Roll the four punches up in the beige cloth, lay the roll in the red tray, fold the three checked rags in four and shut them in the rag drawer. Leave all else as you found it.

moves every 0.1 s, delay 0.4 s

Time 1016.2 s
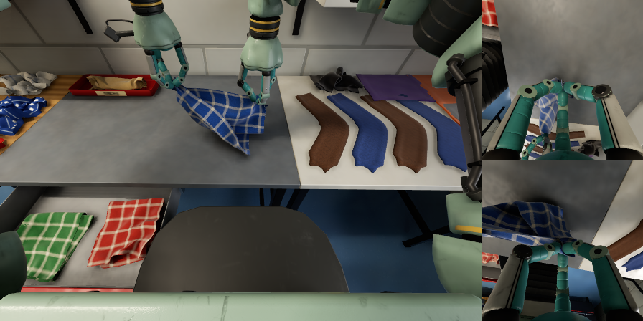C551 R514567359500600500595500470003t500489643i508504642m492505642e570509316 L457559365500600500436500577002t500511643i508497642m493496642e413506310 E500552

R499492497 L497493498500498500500
R499492498 L497493498500498501500
R499491498i476486480 L497494498500498501500
R499491498 L497494498
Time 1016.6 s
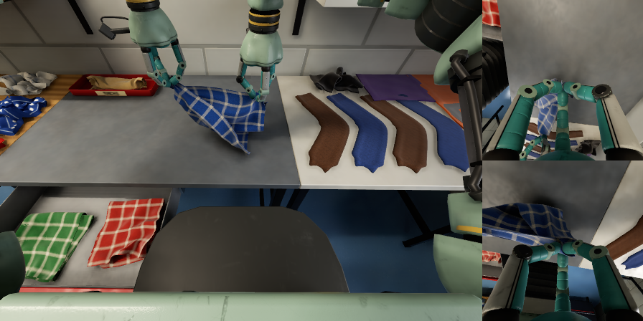C551 R513565359500600500595500470003t500489643i508504642m492505642e570508315 L455558365500600500434500576002t500511643i508497642m493496642e412506309 E500552

R499492498 L496494498500498500500
R499492497 L496493497500498500500
R500492497 L496493497500498500500
R500491498 L497493497500498500500
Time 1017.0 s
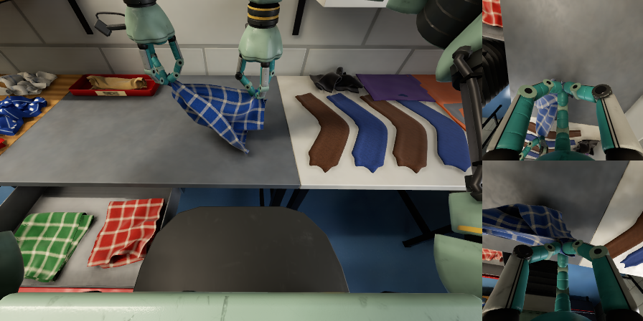C551 R513563358500600500595500470003t500489643i508504642m492505642e569506315 L454556364500600500433500574002t500510643i508497642m493496642e412505308 E500552

R500491498 L497494498
R500491498 L497494498500498500500
R499492498 L497494498
R499492498 L497494498
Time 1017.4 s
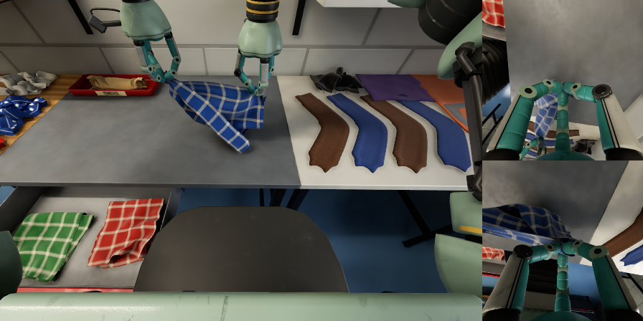C551 R512560358500600500595500470003t500489643i508504642m492505642e568505314 L453554364500600500432500573002t500510643i508497642m493496642e411504307 E500552

R500492498 L497494498500499501500
R500492498 L497493498500498501500
R500491498 L497493498
R500491498 L497493498t500480487
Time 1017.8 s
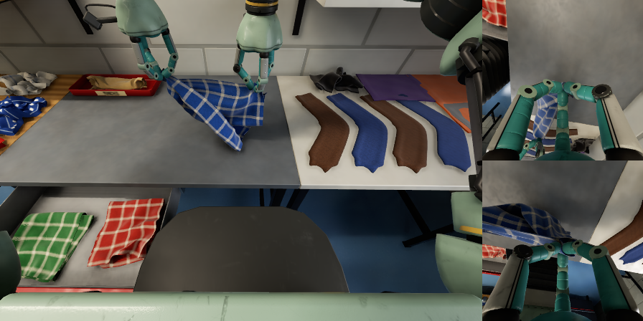C551 R511558358500600500595500470003t500489643i508504642m492505642e567503314 L452553364500600500430500572002t500510643i508497642m493496642e411503307 E500552

R500491498 L497493498500499500500
R500492498 L497493497
R500492498 L497493497500498500500
R500492497 L497494498
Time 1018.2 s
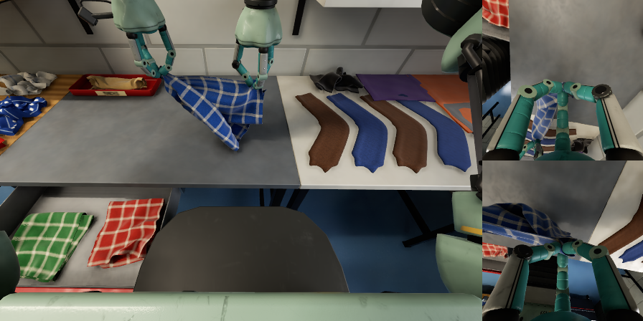C551 R511555357500600500595500470003t500489643i508504642m492505642e566502313 L451551363500600500429500571002t500510643i508497642m493496642e411502306 E500552

R500492497 L498493498
R500492498 L498493498
R500491498 L498493498501499500500
R501491498 L497493498
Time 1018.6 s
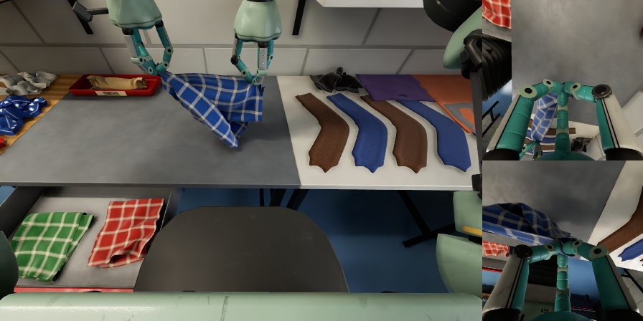C551 R510553357500600500595500470003t500489643i508504642m492505642e565501312 L450549363500600500428500570002t500510643i508497642m493496642e411501305 E500552

R501491498 L497493498
R500492498 L497493497500499501500
R500492498 L498493498
R500492498 L498493498500499501500
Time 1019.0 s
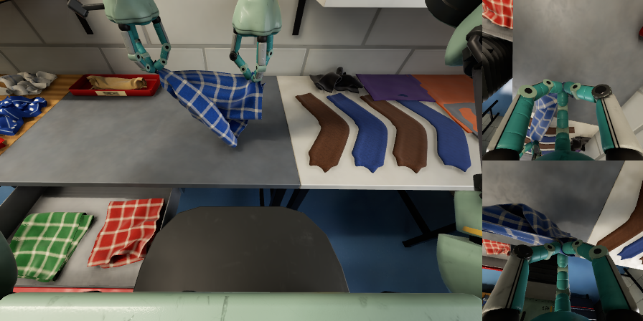C551 R510550357500600500596500470003t500489643i508503642m492505642e564499311 L449547363501600500428500569002t500510643i508497642m493496642e410500305 E500552

R501492498 L498493498
R501492498 L498493498500498500500
R501491498 L497493498
R501491498 L497493498
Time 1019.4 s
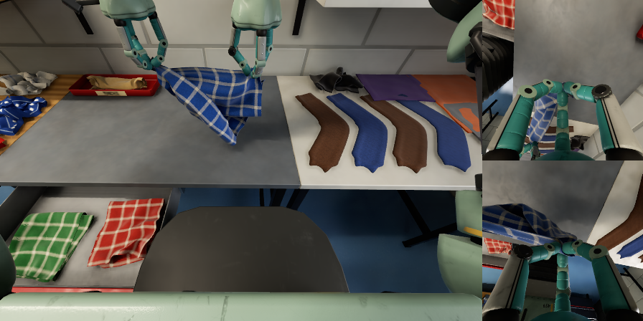C551 R509548356500600500596500470003t500489643i508503642m492505642e563498311 L449546362500600500427500568002t500510643i508497642m493496642e411499304 E500552

R501492498 L497493498
R501492498 L498493497500499501500
R501492498m525486480 L498493497
R501492498 L498493498
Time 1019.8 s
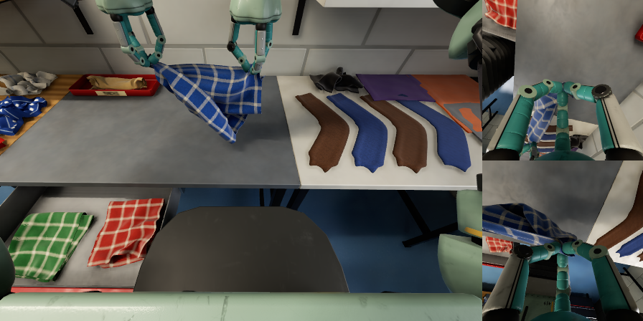C551 R509545356500600500596500470003t500489643i508503642m492505642e562497310 L448544362501600500426501567002t500510643i508497642m493496642e410498303 E500552

R501492498 L498492498
R501492498i475487480 L497492498501499501500
R501491498t500521487 L497492498
R501491498 L497493498
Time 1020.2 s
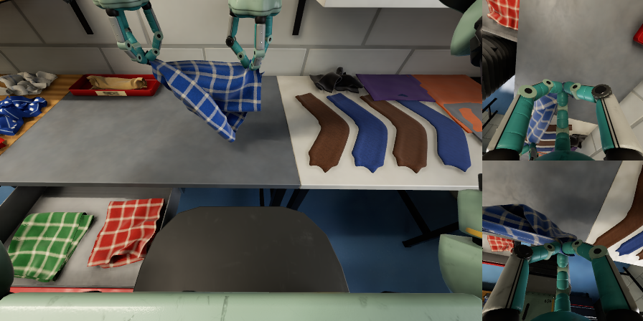C551 R508543356500600500596500470003t500489643i508503642m492504642e561496309 L447542361501600500426501567002t500510643i508497642m493496642e411497303 E500552

R501491498 L497493498500499500500
R501492498 L498493498
R502492498m525486480 L498492498
R502492498 L498492498500499501500
